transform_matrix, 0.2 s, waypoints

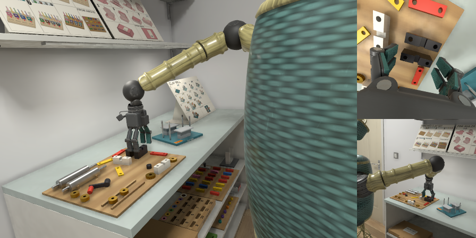R 756 18 55, 0 0 -100, 47 -88 0, 90. Base. Camera -102 480 395, 76 -60 -24, -63 -77 -7
matrix: 0.881 0.472 0.000 0.756 0.472 -0.881 0.000 0.018 0.000 0.000 -1.000 0.055; gripper: 0.090
base: 0.000 0.000 0.000

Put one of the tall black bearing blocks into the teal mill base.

matrix: 0.881 0.473 0.001 0.757 0.473 -0.881 0.001 0.016 0.001 0.000 -1.000 0.040
